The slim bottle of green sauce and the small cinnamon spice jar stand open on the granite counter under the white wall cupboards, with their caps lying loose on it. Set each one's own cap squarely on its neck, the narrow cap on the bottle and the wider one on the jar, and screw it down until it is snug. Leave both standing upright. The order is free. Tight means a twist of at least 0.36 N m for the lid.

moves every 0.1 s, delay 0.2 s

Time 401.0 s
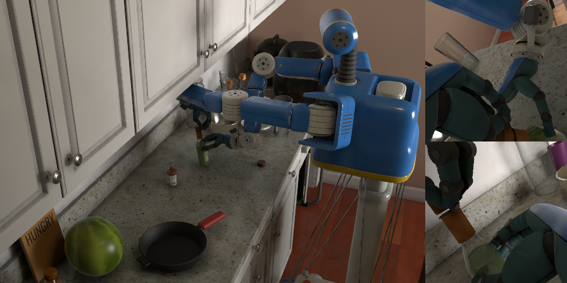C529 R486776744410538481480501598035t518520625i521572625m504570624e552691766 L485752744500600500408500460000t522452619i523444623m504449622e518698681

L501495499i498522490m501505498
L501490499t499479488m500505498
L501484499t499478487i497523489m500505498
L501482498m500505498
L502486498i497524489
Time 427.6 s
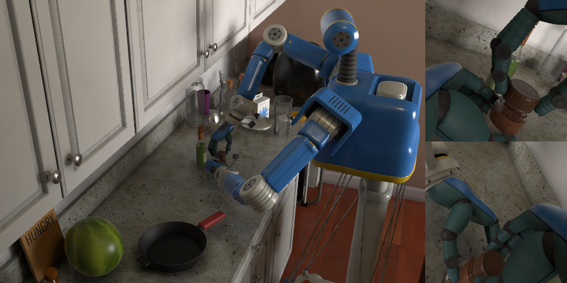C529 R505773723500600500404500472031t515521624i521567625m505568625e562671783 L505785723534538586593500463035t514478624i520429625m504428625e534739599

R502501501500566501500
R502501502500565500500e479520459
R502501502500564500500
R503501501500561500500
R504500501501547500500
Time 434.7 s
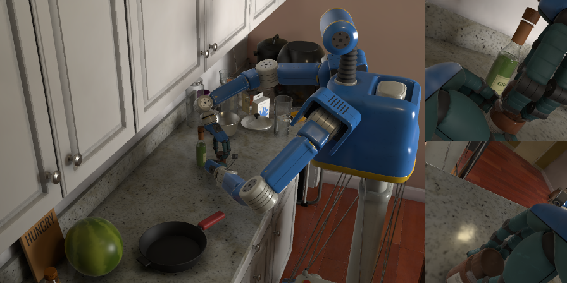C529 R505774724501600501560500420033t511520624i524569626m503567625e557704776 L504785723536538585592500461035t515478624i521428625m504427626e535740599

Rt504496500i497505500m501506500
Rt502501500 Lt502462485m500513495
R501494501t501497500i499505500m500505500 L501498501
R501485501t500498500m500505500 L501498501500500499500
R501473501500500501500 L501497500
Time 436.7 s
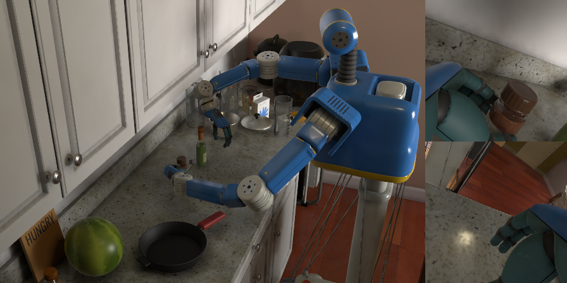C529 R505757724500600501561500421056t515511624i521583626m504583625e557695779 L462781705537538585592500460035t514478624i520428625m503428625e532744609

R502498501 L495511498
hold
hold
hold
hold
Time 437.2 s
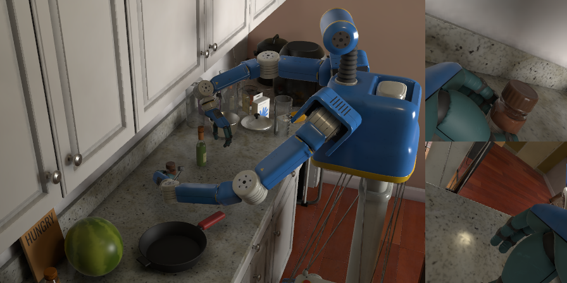C529 R506757724500600501561501421056t515511624i521583626m504583625e557695779 L453785701537538585592500460035t516478624i520428625m503428625e529745618

hold
hold
hold
Lt500462485
R499500500
hold
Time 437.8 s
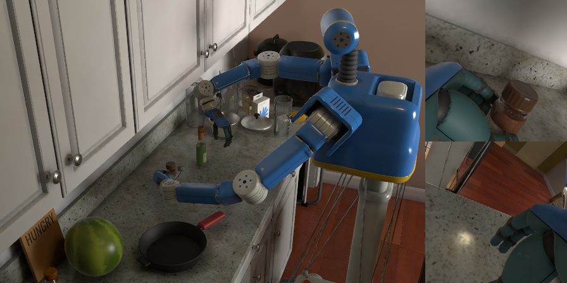C529 R506757724500600501561500421056t515511624i521583626m504583625e557695779 L453785701537538585592500460035t516478624i520428625m503428625e529745618

hold
R500499501
R500499501500498500500 L505500501
R500500501500493500500 L512492504
R500500501500485500500 L525488510e508496474
R502501500500476500500 L540488517e513497469
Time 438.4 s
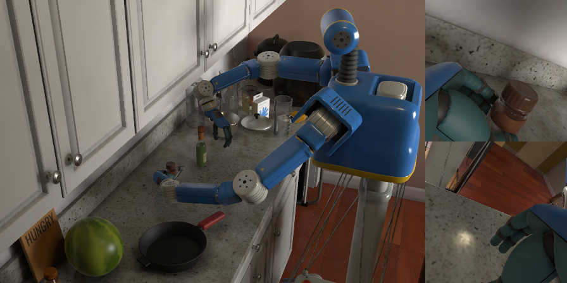C529 R505757723500600501563500422056t515511624i521583626m504583625e556695777 L454785701537538585592500460035t514478624i520428625m503428625e530745616

R503500500500467500500 L553493521m502516495e516500470
R504501499500460500500 L558497523500500500500e516502476
R503501500500455500500 L558498524e513501481
R502503500500451500500 L557500525
R501503501500450500500e493490462 L556499525
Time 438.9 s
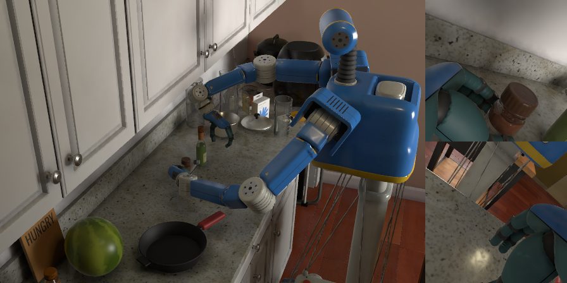C529 R505758724500600500588500452056t515511624i521583626m504583625e552696767 L470783708536538585592500461035t511478624i520429625m504427626e535744604

R501502501500451500500 L556498524t507463486
R502501501500455500500e497482476 L552499521e496491496
R503501501500460500500 L546505517e494491500
R502501501500468500500 L533510512t508462486
R502501501500477500500 L519513507
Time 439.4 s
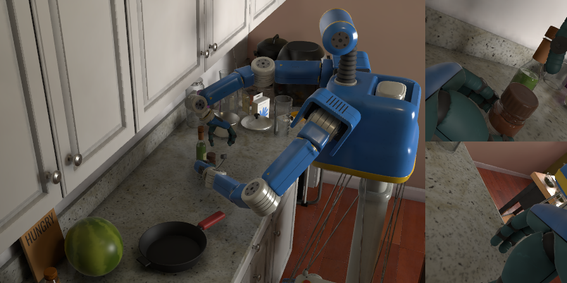C529 R505760723501600500594499533056t515511624i521583626m504583625e549690751 L498783720536538585592499461035t511478624i521429625m505427626e536740598

R501501501500486500500 L508511504
L504509501
R501499501
R501499501499500500500
hold
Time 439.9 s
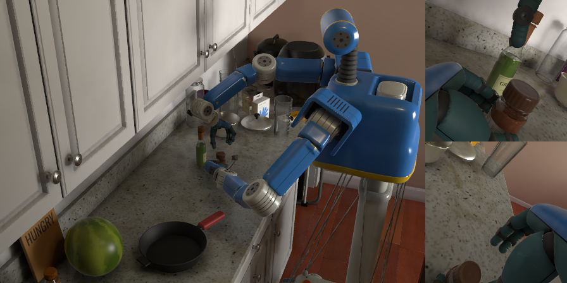C529 R505761723501600501581499558056t515511624i521583626m504583625e549688750 L504786722536538585592501461035t516478624i521429625m505428625e537742599

R500500502t500504500i500496500m500496500
R500505502500499500500t500509500i500495500m500497500
R499511501500498500500t500503500i500497500m500497500
R499515500500497500500t500510499i500494499m500496499
R499516501t500498500i501500500m500499500
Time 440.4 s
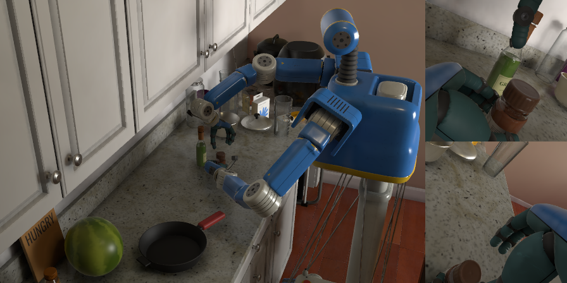C529 R505761723501600500581500559051t515514624i521580626m504580625e549689750 L504786722536538585592501461035t517478624i521429625m505428625e537743599

R500516502500498501500i500501500 Lt501462485
R501516502500497501500
R501516501500497500500i500501500
R501515501500497500500
R500510501
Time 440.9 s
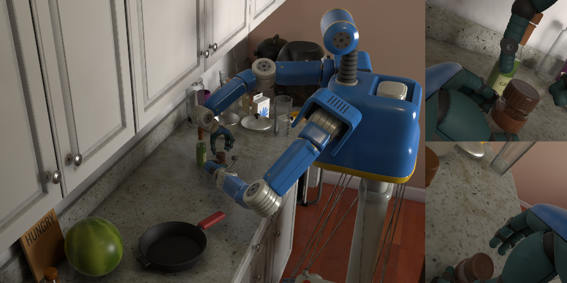C529 R505769723500600500578500562048t515516624i521578625m504579625e549693749 L504786722536538585592501461035t517478624i521429625m505428625e537743599

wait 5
R501499502
hold
hold
R501499502 Lt500462486m499514496
hold
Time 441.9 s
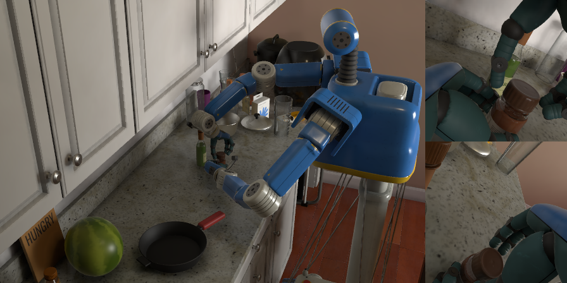C529 R505773723500600500577500564048t515515624i521579625m504579625e549695748 L504786722536538585592501461035t517478624i521429625m505428625e537743599

hold
Rt500505500i500495500m500495500
R501499501
R501499501500501500500t500505500i500495500m500495500
Rt500505500i500495500m500495500
Rt500504500i500495500m500495500
R501500501499501500500t500499500i500495500m500495500
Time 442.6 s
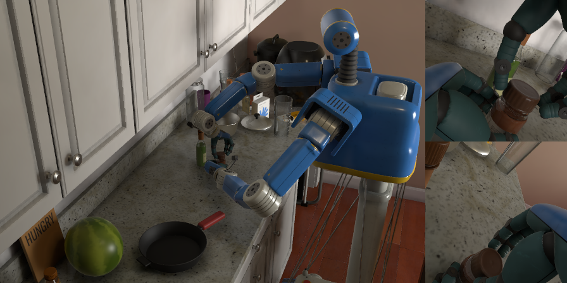C529 R505773723500600500577500564039t515520625i521574625m504574625e549695748 L504786722536538585592501461035t516478624i521429625m504428625e537743599

Ri500499500m500495500
Rm500495500
R501499501500501500500t500502500i500498500m500499500
Rt501516497i499489498m500496498 Lt499462486
Rt502529492i499481494m500492496
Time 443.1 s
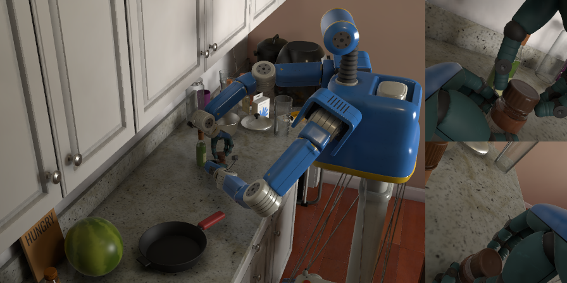C529 R505773723500600500578500563035t515519625i521571626m504568626e549695748 L504786722536538585592501461035t516478624i521429625m504428625e537743599

R500500501500502500500t503536487i499477492m501488495
R500500501500511500500t503528492i499481494m501491497 Lt503461485m500515495
R500499501500521500500t503527492
R500499501500528500500
R500500501499530500500t507531490i499479493m500489496
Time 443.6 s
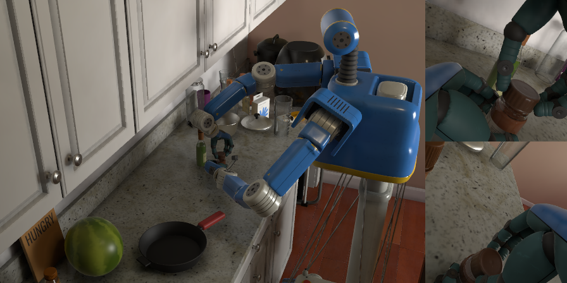C529 R505773723500600500583500556030t513522624i521569625m504567625e549696748 L504786722536538585592501461035t516478624i521429625m504428625e537743599

R501500500499530500500t510534488i499477492m500487495
R501499500499529500500t513537485i498475490m500485494
R500499499500524500500t516537486i498476491
R500499499500518500500t518537486
R500499501500495500500t521537486 L500499501500500500500
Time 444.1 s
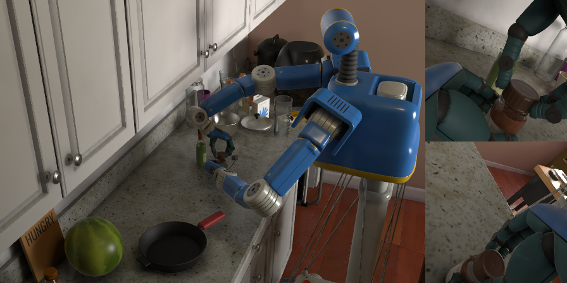C529 R505773724500600500599500514028t504524623i523567625m504568625e549700749 L504786722537538585592501460035t515478624i521429625m504428625e537743599

R500499501t522537486
Rt523537485i495477491
hold
Rt522538484i496476490
R502499502499500501500t514524494i498484495m500491497
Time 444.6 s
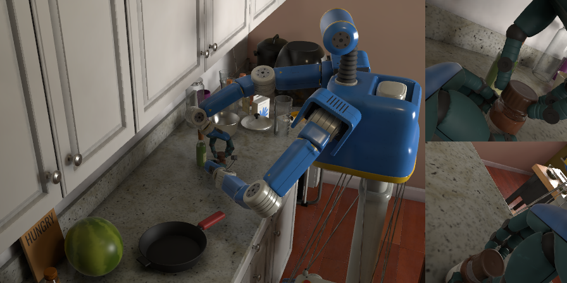C529 R505773723501600501599499516028t506524623i523567625m504568625e549701749 L504785722538537585591501459035t514478624i521428625m504427626e538743599

R502499501499496501500t502504500i501497500m500498500
R501498501500493501500t499498500i500501500m500502500 L500502500499498499500
R501498501500492501500t500497500i501504500m500504500
R501498501500494501500t502493500i500508500m500508500 L501503500
Rt507490500i499511500m501510500
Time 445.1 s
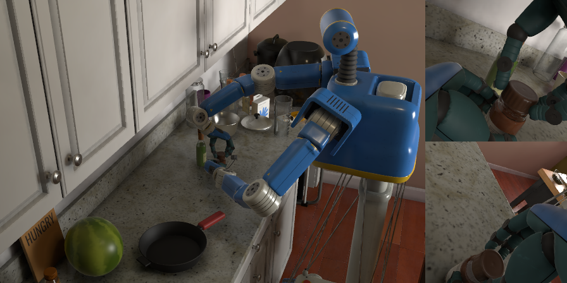C529 R505773724500600500597500523032t505522624i524569626m504569626e549700750 L504785722538538585591500459035t514478624i520428625m504427626e537742599

R502498501500499500500t508493501i498507500m501506500 L501502500500500500500
Rt506498501i498503500
Rt503502501i498500500
Rt502502500
hold
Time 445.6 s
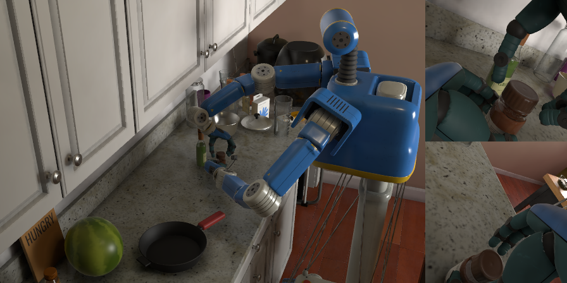C529 R505773724499600500596501527050t513514624i522578626m505578626e549699750 L504785722537537585592500460035t515478624i521428625m504428625e537743599

Rt501501500
R502499500
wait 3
R501489501t500495500i500505500m500505500
R501478501 L501501500
R501467501i500504500
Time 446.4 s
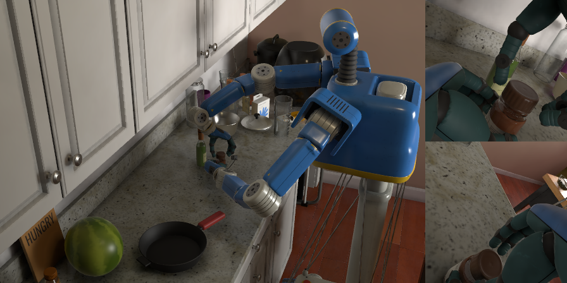C529 R505773723499600500596501527047t515516625i521578626m505578625e549699750 L504785722537537585592500460035t515478624i521428625m504428625e537743599

R502464501 L501499499
R501468501 L497494498
R502477501500500499500 L491490496
R502488500 L475489489
L460492482
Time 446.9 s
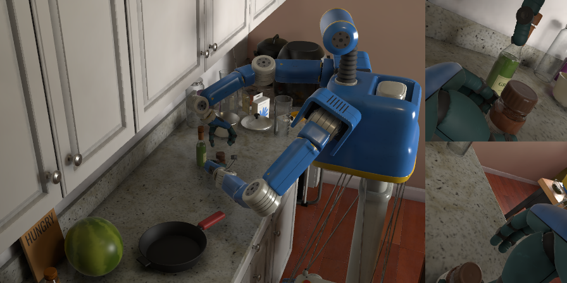C529 R505759724499600500596501527056t515511625i521583626m504583625e549691753 L504785722537537585592500460035t515478624i520428625m503428625e537742599

L449497477
L446499476e501512512
L445498477e494506516
L444496477
L445495477
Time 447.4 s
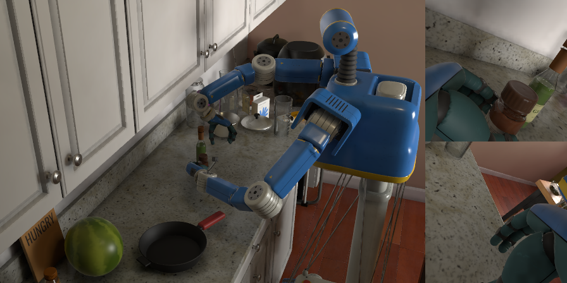C529 R505757723500600500596500527056t515511625i521583626m504583625e549690753 L483783713538537585591499459035t515478624i520428625m503428625e539745600

L447496476
L454501478
L464508482
L479513489499499500500
L491512495
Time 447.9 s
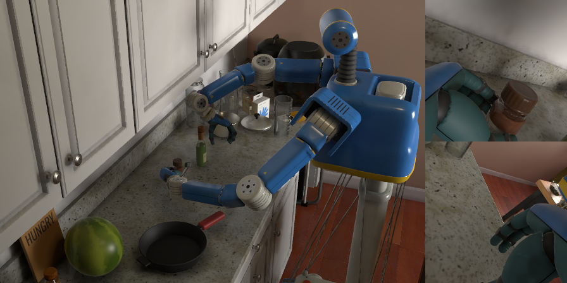C529 R505757723500600500596500527056t515511625i521583626m504583625e549690753 L458783702538537585591500459035t515478624i520428625m503428625e532745610

L498507499
hold
hold
R499500501
L501506499
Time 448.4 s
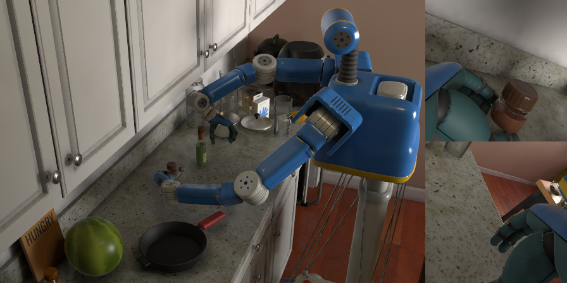C529 R506757723500600500596500527056t515511625i521583626m504583625e549690753 L454786701537537585592500460035t517478624i521429625m504429625e530746617

hold
hold
R499499500 Lt500461485m501513495
hold
hold
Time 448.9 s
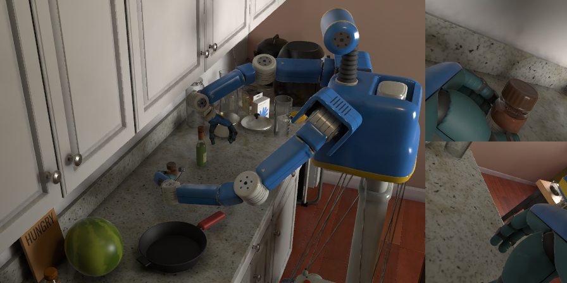C529 R506757723500600500596500527056t515511625i521583626m504583625e549690752 L454786701537537585592500460035t518479624i521429625m504429625e530746617

hold
R500500501 L500499500500500500500
hold
Lt499461485
L501500501
hold
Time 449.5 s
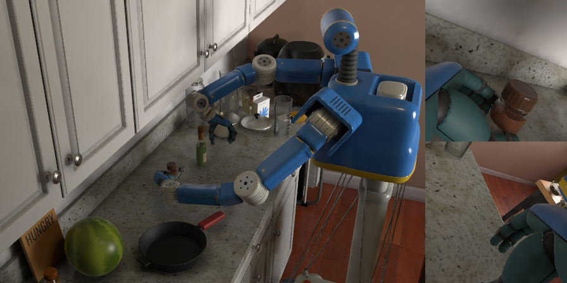C529 R505757723500600500596500527056t515511625i521583626m504583625e549690752 L454785701537537585591501460035t516478624i520429625m504428625e530746617

hold
L501498501500500500500
hold
R501499501
hold
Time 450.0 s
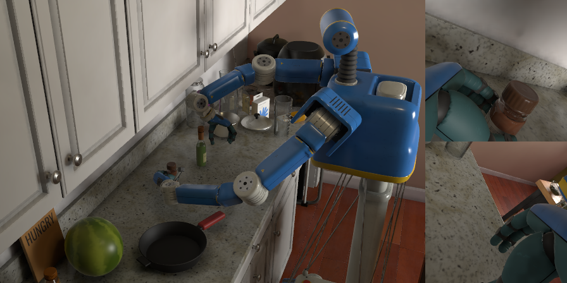C529 R505757723500600500596500527056t515511625i521583626m504583625e549690752 L454785701538537585591500460035t514478624i520429625m504428625e530746617

hold
hold
hold
hold
Lt504462485
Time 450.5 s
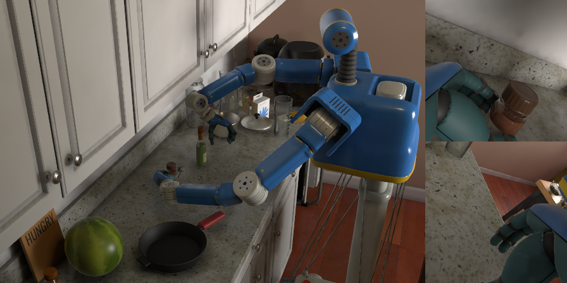C529 R505758723500600500596500527056t515511625i521583626m504583625e549690752 L454785701538536585591500460035t514478624i520429625m504428625e530745617

Lt503470491i500520495m500511497
L502502500499500500500t501490498i500507499m500504499
L503505499498500500500t500501500i500499500m500499500
L504505500t499503500i499497500m500497500
L503504498t499505500i499495500m500495500
L497499489t499515500i500485500m500485500
L491493477t501513500i501486500m500487500
L486481465t501508500i501493500m500493500
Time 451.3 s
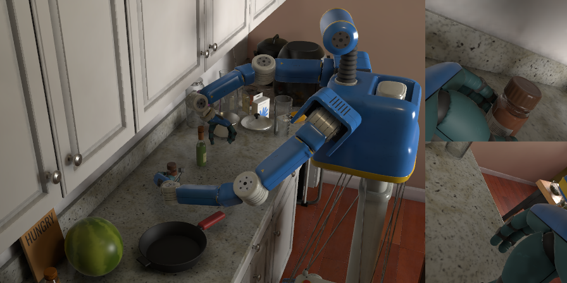C529 R505758723500600500596500527056t515511625i521583626m504583625e549690752 L454787700538538585591499460042t514481624i520425625m504424625e530746617

L484471461t501501500
L486469464m500502500
L490476473
L496486486
hold
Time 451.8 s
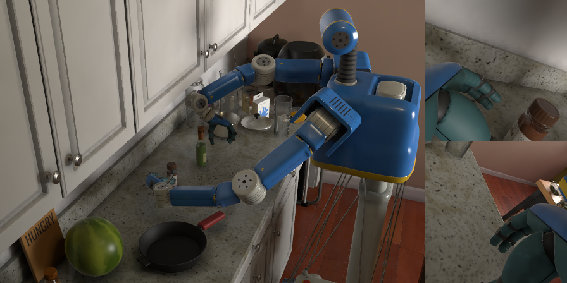C529 R505758723500600500596500527056t515511625i521583626m504583625e549690752 L447779686538538585591500460063t515492624i521414626m504414626e528741612

hold
L502498501
hold
hold
hold
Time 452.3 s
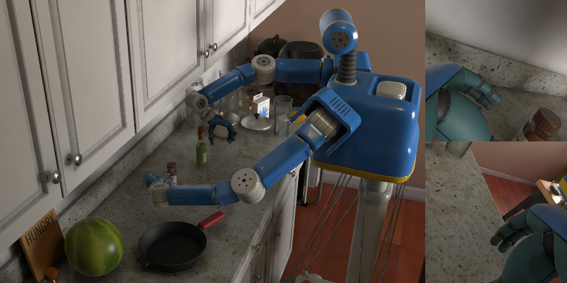C529 R505758723500600500596500527056t515511625i521583626m504583625e549690752 L446776682538538585591499460062t515492624i521414626m504414626e527739611

hold
hold
hold
hold
hold
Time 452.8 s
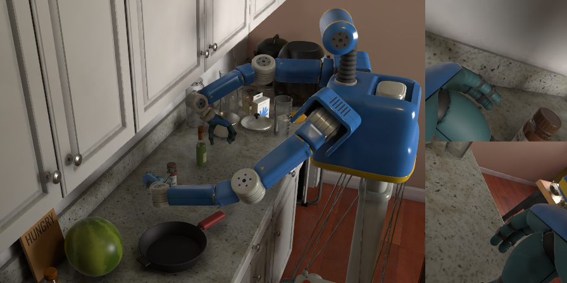C529 R505758723500600500596500527056t515511625i521583626m504583625e549690752 L446776682538538585591499460062t515492624i521414626m504414626e527739611

done
